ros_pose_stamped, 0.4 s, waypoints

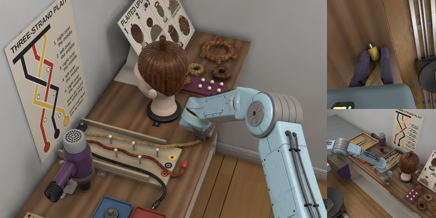R 424 -586 16, -5 -43 -90, -99 11 1, 23. Camera 213 360 1056, 26 -67 -69, -94 -35 -1
pose: {position: {x: 0.4239, y: -0.5860, z: 0.0163}, orientation: {x: 0.650, y: -0.727, z: 0.146, w: 0.167}}
gripper: {position: 0.0231}

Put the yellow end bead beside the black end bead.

pose: {position: {x: 0.4273, y: -0.5868, z: 0.0163}, orientation: {x: 0.650, y: -0.727, z: 0.147, w: 0.167}}
gripper: {position: 0.0086}
